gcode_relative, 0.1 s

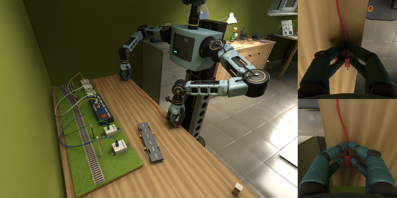R 369 -359 16, 0 0 -100, 100 2 0, 0, tips 19 -5 133, 19 8 133, -19 14 131, -19 -14 131. L 347 282 17, 0 0 -100, -100 -3 0, 0, tips 19 6 133, 19 -8 133, -19 -14 131, -19 13 131. Base. Camera 818 783 605, -43 -72 -55, -87 50 3

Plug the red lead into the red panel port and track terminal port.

T1 G91 G1 X0.2 Y-0.3 Z-0.6
T1 M100 (thumb) 0.0 4.5 -2.7
T1 M100 (index) 0.0 -5.1 -3.4
T1 M100 (middle) 0.0 -8.4 -2.0
T1 M100 (ring) 0.0 9.3 -2.6
T2 G91 G1 X0.0 Y0.0 Z0.0 A0.0 B0.0 C0.0 S0.1
T2 M100 (thumb) 0.0 -11.1 -8.8
T2 M100 (index) 0.0 15.1 -14.8
T2 M100 (middle) 0.0 16.0 -13.0
T2 M100 (ring) 0.0 -16.0 -13.0
